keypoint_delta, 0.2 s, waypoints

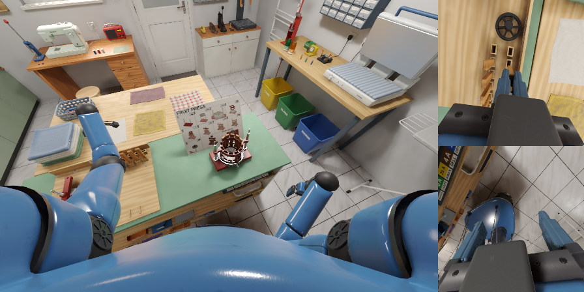R 403 754 195, 0 100 0, 94 0 -35, 94. L -641 653 449, -32 94 -12, -33 1 94, 9. Base. Camera 1704, 0 83 56, 100 0 0

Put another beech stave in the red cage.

R500500500 L537489518503501498493500513 B500500500
